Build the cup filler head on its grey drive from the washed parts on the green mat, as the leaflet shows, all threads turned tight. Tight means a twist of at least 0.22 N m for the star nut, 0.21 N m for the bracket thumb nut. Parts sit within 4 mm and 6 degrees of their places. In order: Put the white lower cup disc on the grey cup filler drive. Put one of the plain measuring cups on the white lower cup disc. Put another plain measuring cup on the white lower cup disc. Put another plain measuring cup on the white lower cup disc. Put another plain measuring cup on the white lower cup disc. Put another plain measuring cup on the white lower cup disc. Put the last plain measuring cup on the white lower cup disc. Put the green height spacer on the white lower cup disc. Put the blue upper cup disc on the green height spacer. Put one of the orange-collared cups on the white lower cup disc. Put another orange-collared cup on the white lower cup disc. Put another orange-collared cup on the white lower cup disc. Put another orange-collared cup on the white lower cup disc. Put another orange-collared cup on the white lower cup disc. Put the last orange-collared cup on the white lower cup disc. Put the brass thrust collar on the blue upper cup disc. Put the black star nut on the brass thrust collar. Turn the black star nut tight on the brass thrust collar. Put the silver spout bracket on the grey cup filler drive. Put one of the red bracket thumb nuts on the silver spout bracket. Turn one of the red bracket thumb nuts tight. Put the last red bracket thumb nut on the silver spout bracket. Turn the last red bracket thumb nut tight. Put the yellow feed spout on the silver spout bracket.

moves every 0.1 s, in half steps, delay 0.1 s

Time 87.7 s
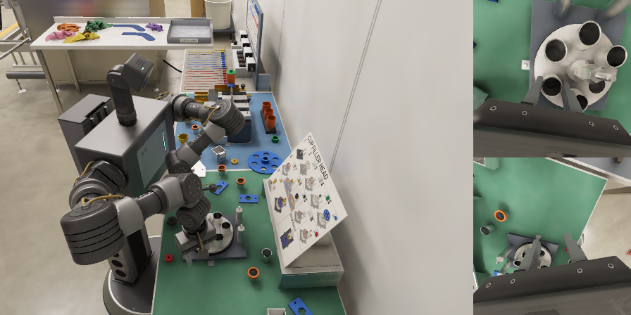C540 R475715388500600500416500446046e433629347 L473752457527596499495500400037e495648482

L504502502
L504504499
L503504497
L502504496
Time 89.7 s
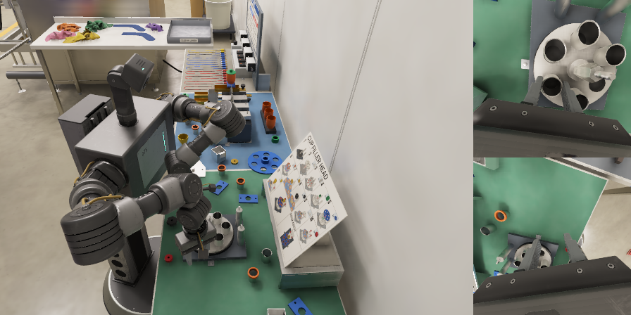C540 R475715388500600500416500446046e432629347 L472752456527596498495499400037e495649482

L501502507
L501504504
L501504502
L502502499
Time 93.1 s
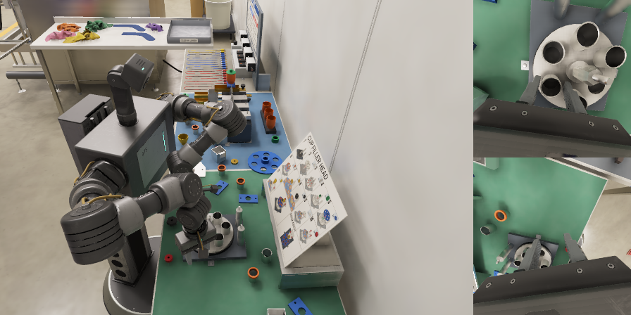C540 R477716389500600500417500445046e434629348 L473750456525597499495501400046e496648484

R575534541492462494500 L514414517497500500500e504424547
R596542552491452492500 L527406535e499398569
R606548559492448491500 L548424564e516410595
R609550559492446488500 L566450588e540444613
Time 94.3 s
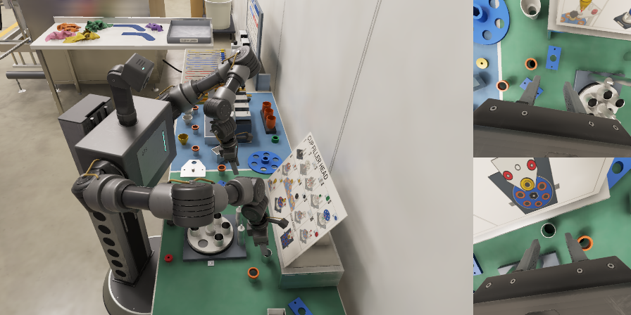C540 R535745421524597501504500400050e478648383 L509722505525597498494499400046e510626557

R518526508 L543468619e452492653
R504510502500498497500 L532470616e452512645
L522478595e459518615
L515486566
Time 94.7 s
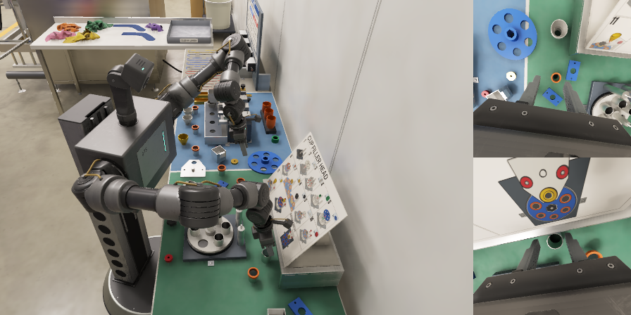C540 R537749422526597502508500400050e480651384 L516716528525597497494499400046e500627586

L508492533
hold
L500498500
hold
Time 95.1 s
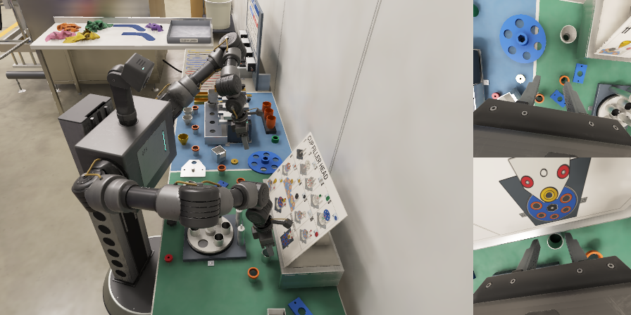C540 R537749422526597502508500400050e480651384 L517715532525597498494500400046e498628591

hold
hold
R496512498500498500510
R490528495
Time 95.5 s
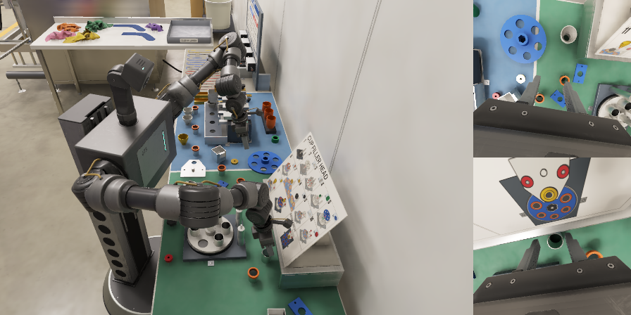C540 R537750422526597502508500400050e480651384 L517715533525597498495500400046e498628591

R490538495
R496538498
R500534500
R500530500
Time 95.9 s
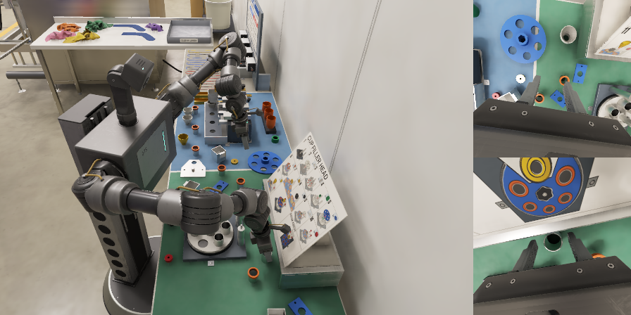C540 R536757421526597502508500400060e481657383 L517715533525597498495500400046e498628591

R499516498
hold
hold
R500500500502500499460
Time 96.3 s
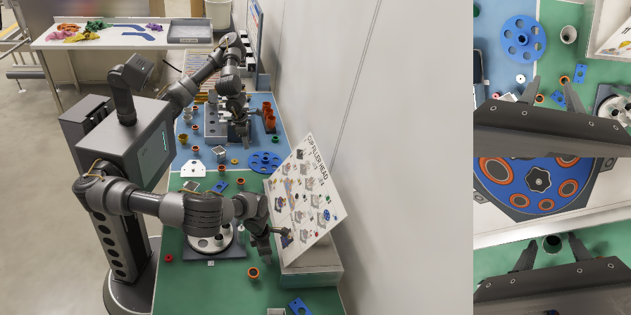C540 R536759421526597502509500400060e481658383 L517715533525597498495500400046e498628591

R500500500502500499460
R500500500500500500460
hold
R500498500500500500460
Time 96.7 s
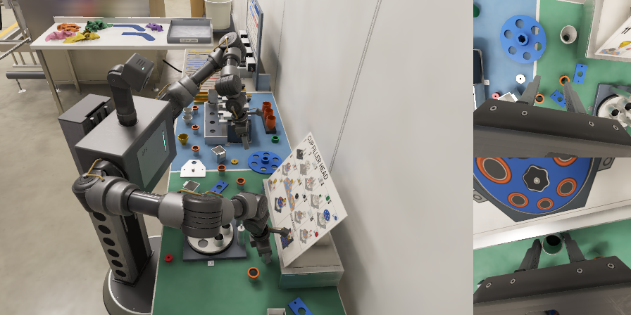C540 R536759421526597502509500400037e481658383 L517715533525597498495500400046e498628591

R500500500500500500490 L500500500
R500500500500500500490
R500500500500500500490
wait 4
R494472500500498500500
R486442499500492500500
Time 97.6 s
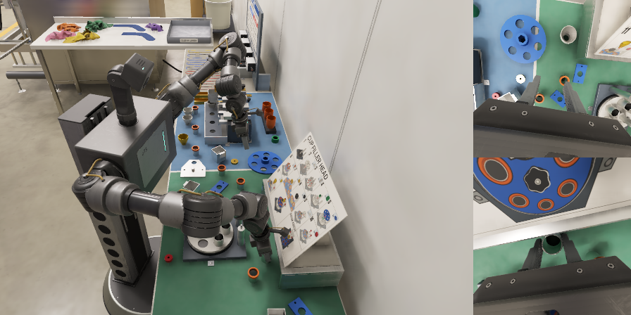C540 R535758421526597502509500400037e481657383 L517715533525597498495500400046e498628591

R460414497500474500500
R431404499500456500500e447418454
R403412502500442500500e436422444
R387426508501434502500e432434443
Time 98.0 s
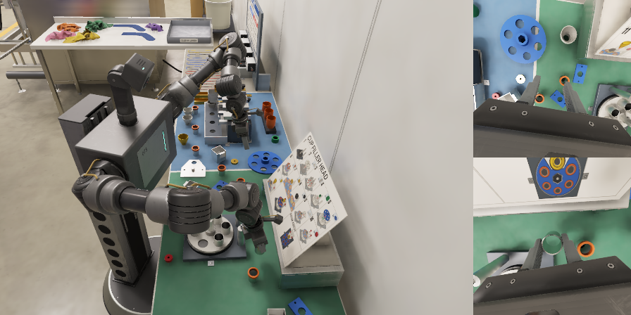C540 R526742421526596508529500404037e475646377 L517715533525597498495500400046e498628591

R377446517500430503500e436448447
R371458525500428503500e442458458
R366472532500428503500e451468468
R367482536501430502500e462476475
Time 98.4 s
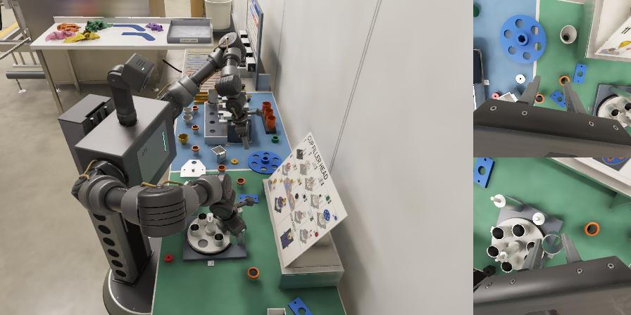C540 R501732424519597518570500429037e462635366 L517715532525597498495500400046e498628591

R379506534501436502500e483496483
R397530528501446502500e505516493
R428556520500464503500
R458568513501478502500
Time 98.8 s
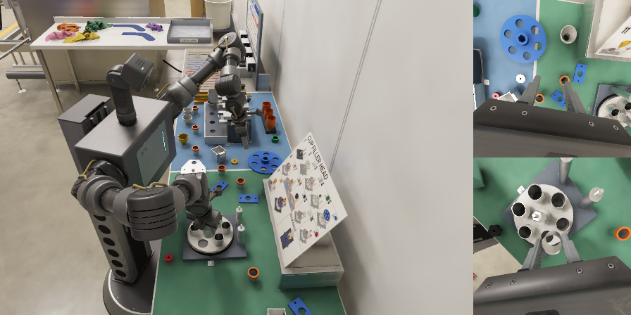C540 R477736431509597524594500465037e459635363 L517715533525597498495500400046e498628591

R478568506
R493554501500496500500
R497530500
hold
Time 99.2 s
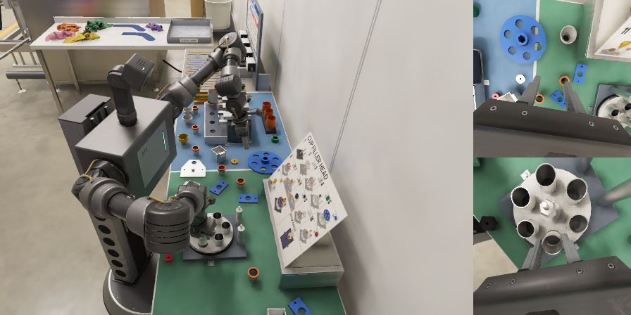C540 R475747432507597525595500470037e464644363 L517715532525597498495500400046e498628591

hold
R500500500
hold
hold
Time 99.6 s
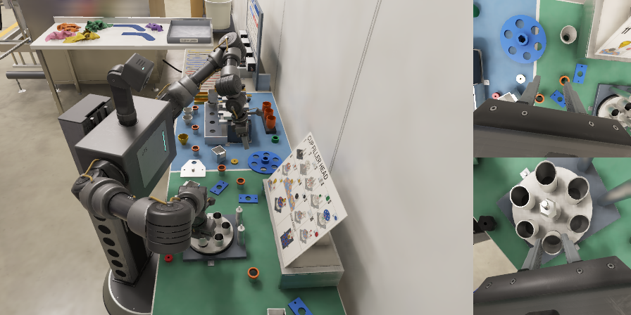C540 R475747432508597525595500470037e465646363 L517715533525597498495500400046e498628591

R500502500
R498504501
R497508500
R499510498
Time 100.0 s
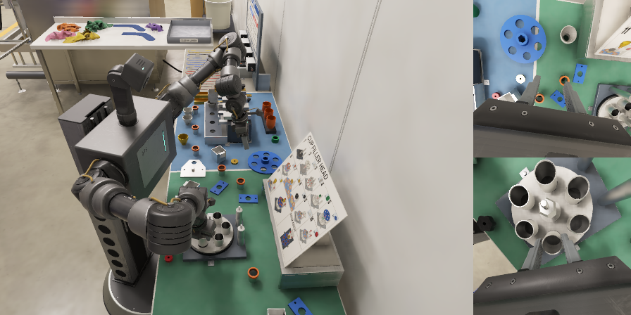C540 R475748432508597525595500470037e465646363 L517715533525597498495500400046e498628591

R499512498
R500512500
R500512500
R500512500
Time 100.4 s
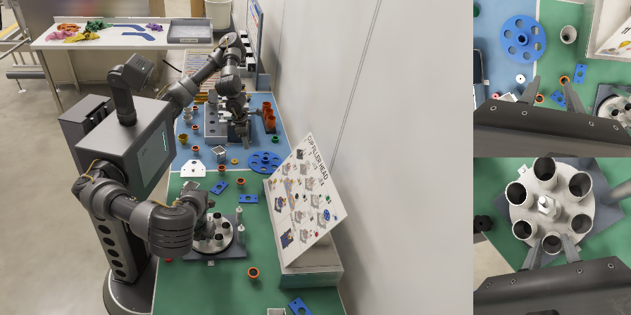C540 R475751432508597525595500470037e466649363 L517715532525597498495500400046e498628591

hold
hold
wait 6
R500500500500500500510
R500500500500500500509
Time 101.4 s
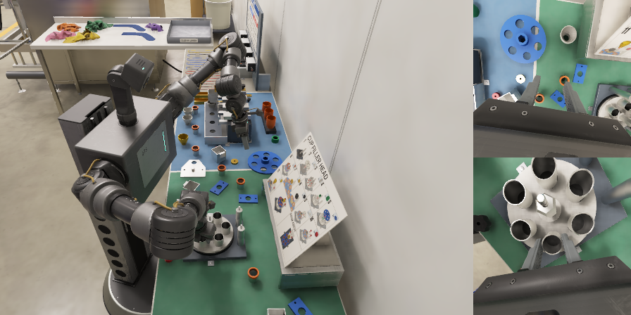C540 R475752432508597525595500470037e467650363 L517715533525597498495500400046e498628591

hold
hold
hold
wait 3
R500476500 L511508519501498502500
